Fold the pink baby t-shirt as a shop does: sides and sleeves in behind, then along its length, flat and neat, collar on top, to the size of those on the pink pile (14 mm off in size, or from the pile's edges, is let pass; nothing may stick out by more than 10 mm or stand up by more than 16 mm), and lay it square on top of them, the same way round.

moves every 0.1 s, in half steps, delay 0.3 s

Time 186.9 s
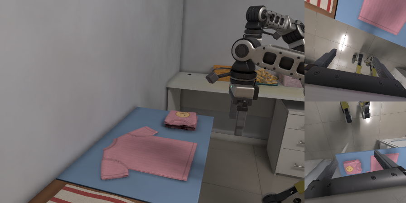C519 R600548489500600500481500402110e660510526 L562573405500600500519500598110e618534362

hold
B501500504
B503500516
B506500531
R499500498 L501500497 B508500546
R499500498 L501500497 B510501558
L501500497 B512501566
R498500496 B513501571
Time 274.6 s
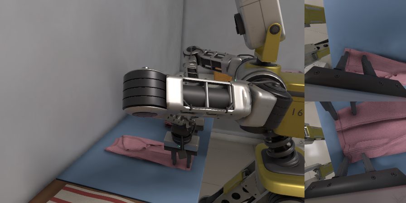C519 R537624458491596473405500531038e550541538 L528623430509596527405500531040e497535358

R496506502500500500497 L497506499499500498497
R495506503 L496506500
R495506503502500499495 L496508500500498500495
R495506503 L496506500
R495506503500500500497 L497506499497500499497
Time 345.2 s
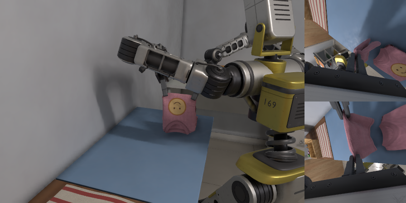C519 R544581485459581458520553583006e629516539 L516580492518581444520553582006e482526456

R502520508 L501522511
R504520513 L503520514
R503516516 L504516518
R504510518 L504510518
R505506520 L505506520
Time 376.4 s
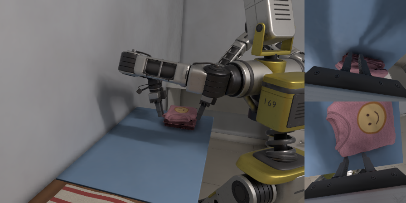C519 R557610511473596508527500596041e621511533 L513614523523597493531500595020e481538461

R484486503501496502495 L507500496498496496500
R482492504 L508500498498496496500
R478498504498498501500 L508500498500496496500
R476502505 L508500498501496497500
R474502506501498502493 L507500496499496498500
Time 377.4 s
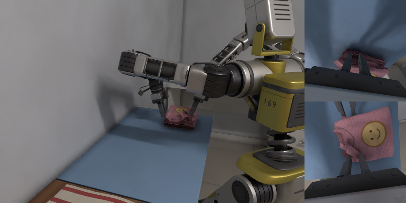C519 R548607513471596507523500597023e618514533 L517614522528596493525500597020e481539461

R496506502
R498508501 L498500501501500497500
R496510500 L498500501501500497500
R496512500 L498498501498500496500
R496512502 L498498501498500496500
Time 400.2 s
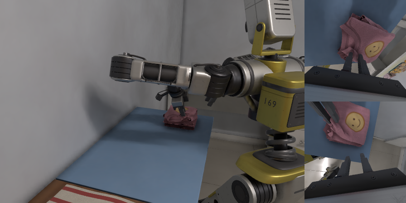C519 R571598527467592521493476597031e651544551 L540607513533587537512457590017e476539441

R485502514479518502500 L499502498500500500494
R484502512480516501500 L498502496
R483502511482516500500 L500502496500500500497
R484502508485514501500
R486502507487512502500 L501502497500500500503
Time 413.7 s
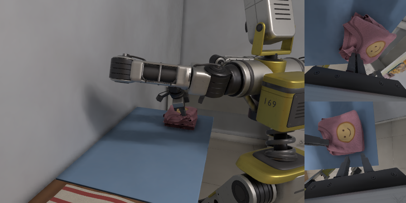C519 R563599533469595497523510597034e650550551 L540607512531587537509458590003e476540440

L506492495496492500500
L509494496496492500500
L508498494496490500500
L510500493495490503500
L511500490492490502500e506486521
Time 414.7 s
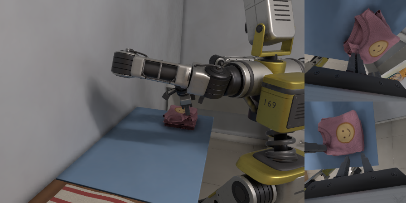C519 R563599533469595497523510597034e650550551 L545605508524591533493467594003e477536446

L507506492494490501500
L506506495496494502500
L505508497497496504500
L504510498
L503510496499498503500
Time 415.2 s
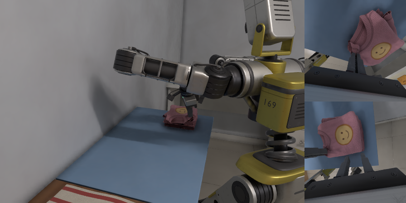C519 R563599533469595497523510597034e650550551 L547607506519593530486472595003e479535451

L503508496499498503500
L502508499499498503500
hold
L500504500501498502500
hold
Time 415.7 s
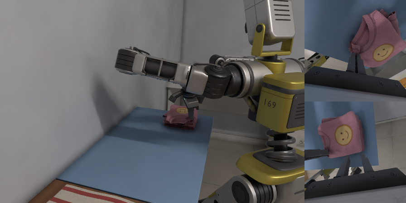C519 R563599533469595497523510597034e650550551 L548609505516594530485473595003e479535455

hold
hold
R498500501 L499500498500500500510
L500500496497500499509
R496500500 L502500495
R494500501 L502500495497500499506
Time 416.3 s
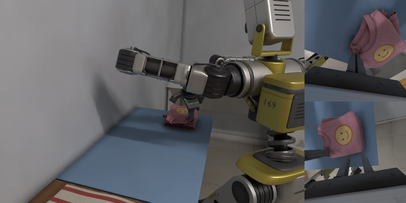C519 R563599533469595497523510597034e650550551 L548610505515594530484472595003e480536456

R494500501 L501502493
R494500501 L500502491497500499505
R494500501 L501502493496500500500
R494500501 L502502495496500500503
R496500502 L500502496
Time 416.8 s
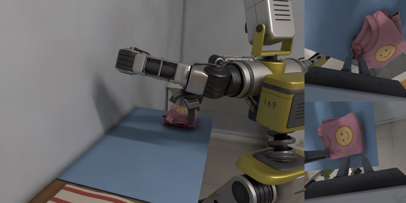C519 R561599533469595497523510597034e648550551 L548610504516595528484474595023e479536455

R496500502 L500502496
L501500497
R498500501 L500496500
R496502500 L500492500499502498500
R492502502 L499490498
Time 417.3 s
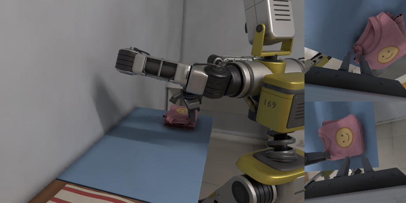C519 R560599533469595497523510597034e647550551 L548610502516595526484476596027e479536455

R490502503499500498500 L501488497497500499500
R487502502499500498497 L501486497497502499500
R486502503499500498500 L501484497496502497500
R486502503498500496500 L498482496496502497500
R484502503 L498482496499506498500
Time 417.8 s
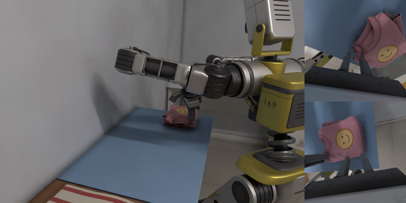C519 R558599534470595497523510597033e645550550 L548608502517595525485478596027e479534454

R481504503501500497500 L496482497500510500500e497488486
R479504503500500496500 L487484500503514501500e497490477
R479504503498500496497 L477484503505518502500
R479504503498500496500 L467484505507520501500
R479502503 L461486508507522501500
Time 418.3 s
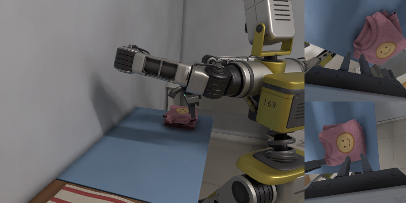C519 R554600535473596496523510597031e639550549 L548603501519595523490479597027e479532449

R478504504498500496500 L459490507505522502500
R478504504498500496497 L459494507505522502500
R478504504498498496500 L462496505508522503500
R479504503 L464500504508522503497
R479504503498500496500 L468502503508522503500
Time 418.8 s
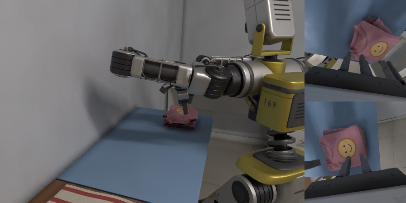C519 R548601536476597495524511596025e632550548 L538600503523594524509473596027e477536437

R479504503 L468504503508520503500
R479502503500500496500 L469506500510520502500
R482502504500500496497 L469506500508518503500
R482502504 L472508498508518503500
R484504503499500498500 L475508499508516503500
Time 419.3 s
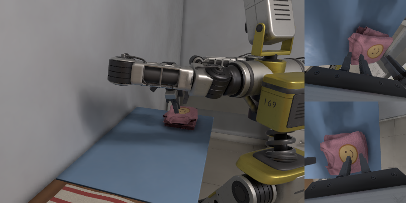C519 R543602537479597493523512597025e625550545 L529600504526593527528466590024e476540428

R486504503 L477508498508514503500
R487502502499500498500 L479508497505512502500
R490502503499500498500 L484508499503510501500
R492502502 L487508500503508501500
R494500501 L491504500503506501500
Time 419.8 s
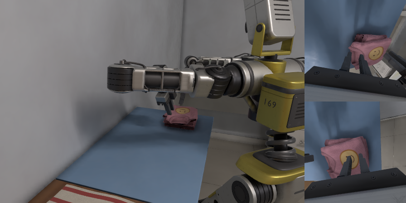C519 R538603538482598493523512597022e620550543 L522602503528591529542461582024e477544422

R496500500 L493502499
hold
hold
hold
L501502502503502501500
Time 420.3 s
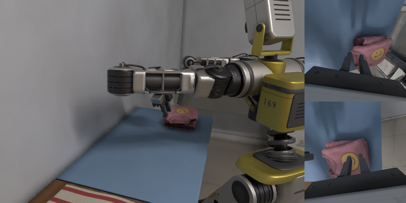C519 R537603538482598492523512596022e618550542 L519603503529591529546459579024e477544420

L502504504503502501503
L502508504
L501510506502502499505
R500500500501500497500 L503512510504504498500
L504512509506504499506
R501500497 L504514509506504499500
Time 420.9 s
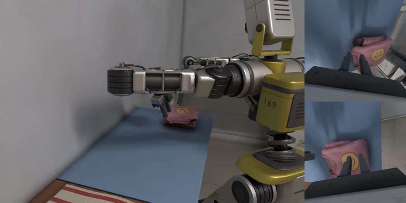C519 R537603538482598492523512596022e618550542 L520604504529591530547459578031e477544421

L504516509506504499507
R500502500 L504516512506504499500
R500502500502500499500 L504516509506504499500
L504516507506504499500
R501500497 L504514507508504498500
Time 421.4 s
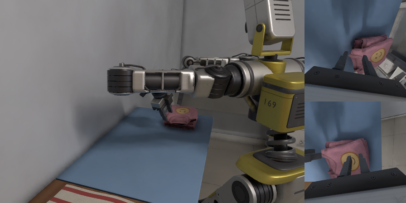C519 R537603538483598493524511597022e618550542 L521608506532589534550454574045e477545423

R501502497502500499500 L504512504508504498500
L504512504506504499503
L504508504504502498500
R499502498502500499500 L505506506
R501502497 L505502506
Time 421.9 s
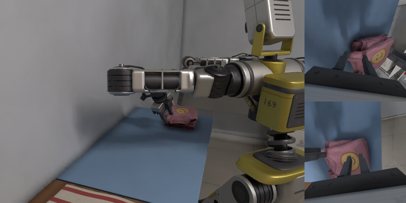C519 R537603537484599494524510597022e618550542 L522612508534586538552449569045e477546423

R501500497502500499500 L504502504
R502500499502500499500 L502500504
R501502497 L502500504
R501502497501500497500
L501498502500500500497
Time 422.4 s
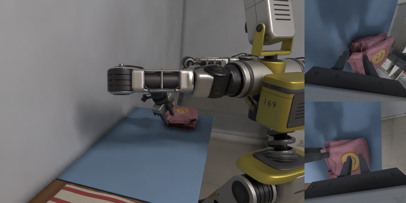C519 R537604537485599495524508597022e618550541 L523613510535585539552448568048e477545425

R499502498502500499500 L500494500
R501502497502500499500 L501492502
R501502497504500498500 L501492502500500500497
L503492501500500500495
L502492499500500500490
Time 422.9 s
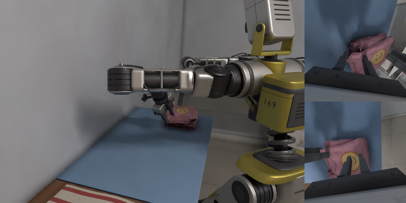C519 R537604537486599497524507597022e617549541 L523612510535585539552448568045e477545425

R502502499502500499500 L500494500500500500490
R501502497
R501502497501500497500 L499500498500500500491
R501502497501500497500 L497502495
L495504494500500500493
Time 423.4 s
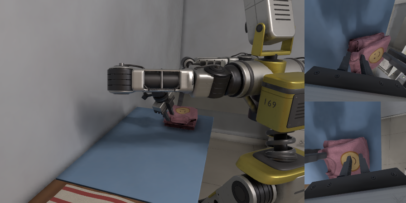C519 R537604536487599499524504597022e616549541 L523611510535585539552448568030e477545425

R501500497502500499500
L498502496500500500496
R501502497502498499500
L499500498500500500497
R502502499502500499500
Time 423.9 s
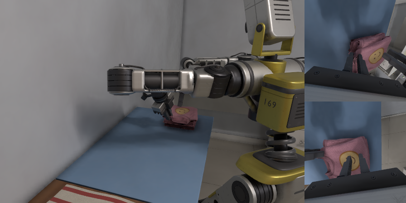C519 R537605535489599500524503597022e616549541 L523611509535585539552448568010e477545423

hold
R500500500502500499500
R499500498502500499500
hold
hold
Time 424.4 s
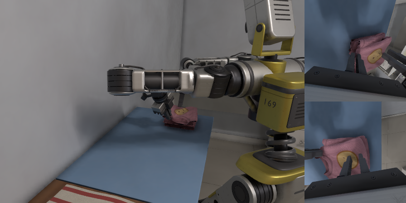C519 R538605535489599501524502597022e616549540 L523611509535585539552448568006e477546423

R500500500502500499500
hold
R499502498
hold
hold
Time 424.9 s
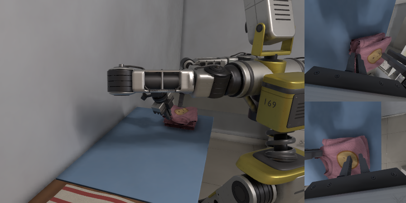C519 R538605535490599502524500597022e615548540 L523611509535585539552448568006e477546423

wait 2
R502502499
R502506499499500498500 L500498500
R500510500 L498496501
R499512498499500498500 L499496503
R500514500500500496500 L499496503
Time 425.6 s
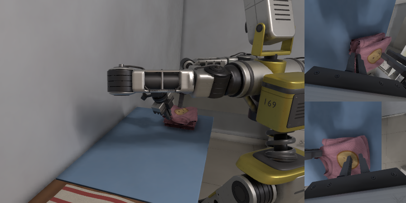C519 R538606535490600502524500597022e615549540 L523611509535585539552448568006e477546423

R502516499 L499496503500500500490
R501516497 L498496501
R499514498499500498500 L498496501
R500510500 L500496500
R500508500499500498500
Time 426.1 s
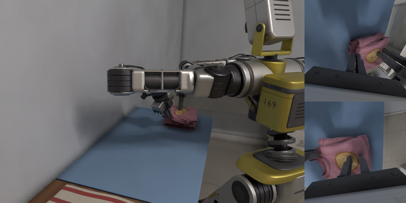C519 R538610534493600502523500597022e614551539 L522610510535585539552448568005e477545423

L500498500
L499498503500502500500
R500500500 L497500504
R499500503500502500500 L496500504
R500500504 L496500504500502500500
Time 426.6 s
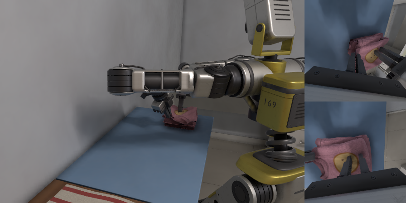C519 R538611534494600501524500597022e613551539 L522609510535585539552448567005e477545423

R500500504500502500500 L496500506
R500500504500504500500 L496500506500502500500
R500500504 L495498507500504500500
R498500505500502500500 L494500505
R499500507500504500500 L494500505500502500500
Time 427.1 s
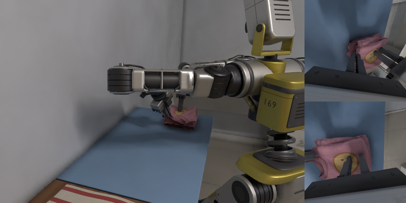C519 R538611535494600501526500597022e613551539 L521609511536585538553448567005e477545425

R499500507 L496500506500504500500
R501500506500504500500 L496500506
R500502504 L497500504500504500500
R500502504500502500500 L497500504
R500500504500502500500 L497502504500502500500
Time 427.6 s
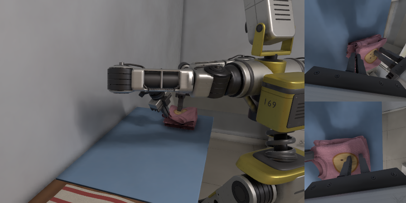C519 R538611537494600501528500596022e613551539 L520609513537585537555448565005e476545426

R500500504500504500500 L497504504500502500500
R500500504
R499500503 L499502503501502502500
R499500503
hold
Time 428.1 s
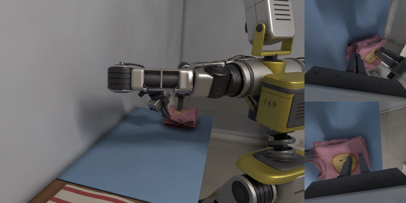C519 R538611538494600502531500595022e613551539 L519609513538585536556448564005e476544427

L500502500
hold
hold
hold
R500498500
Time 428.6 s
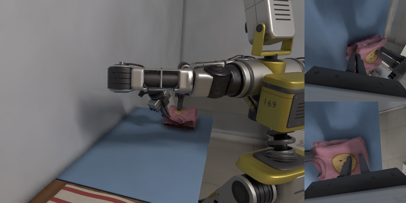C519 R538611538494600502531500595022e613551539 L519610514538585536557448563005e476544428

R500494500
R501488502499502503500 L501502502
R501484502 L503504501500498500500
R501482502497500504500 L503504501500496500500
R500482500 L504502498500496500500
R500486500 L505502497500496500500
R500490500498500501500 L507502496500496500500
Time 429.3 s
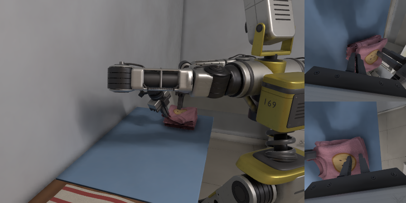C519 R538609538493600501532501595022e614550539 L520610514537585537557448564005e476545428

L507502496500494500500
L510500497
R500500500 L511500495500496500500
L511500495500496500500
L511500495500496500500
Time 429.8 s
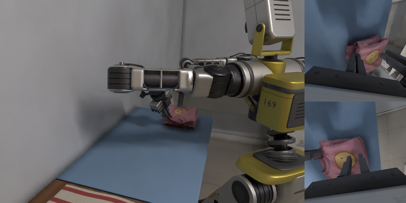C519 R538606538492600500531503595022e615549540 L521610513536585539553448566005e476545427

L509500496499496498500
R500498500498500501500 L506500495
L504500496500498500500
hold
R502500499 L500498500
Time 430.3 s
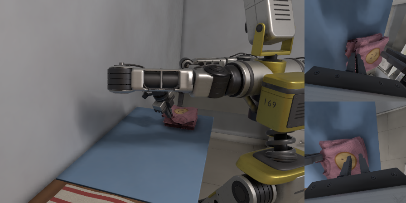C519 R538606538492600499531503595022e615549540 L524610512535585540551447568005e476545426

R502498499498498501500 L499494503
L499490503
R501498502 L501488502502502499500
L501486502
R501498502498500501500 L501484502504502498500
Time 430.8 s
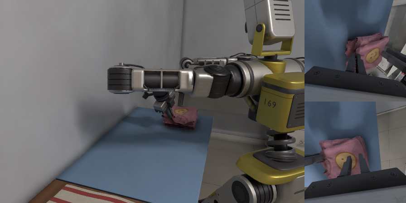C519 R538605538491600498530505595022e615549540 L524609512534585540550447569005e476545426

R500498500 L502484504
R500498500499500503500 L500486504503502496500
L499486503503502496500
R501498502498498501500 L497488504504502498500
R502498499 L498490505502502499500
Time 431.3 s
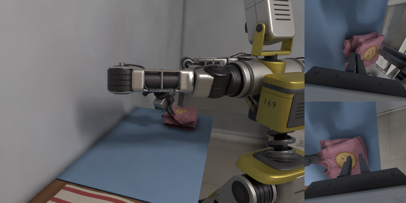C519 R538605538490599497530506595022e616549541 L524606512536584541551445567005e477545425

R502498499498500501500 L493492508502504499500
R500498500498500501500 L491494509502504499500
L489494510502504499500e501492506
R500498500498500501500 L488496508501504497500
L487498506502504499500
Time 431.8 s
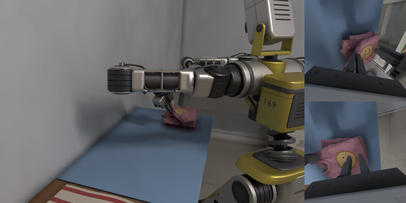C519 R538604538489599496530507595022e617549541 L523603514539582542552443564005e477545425

L492504502
R500498500498498501500 L494510501
L495514498
L496516497
R502498499 L498516496
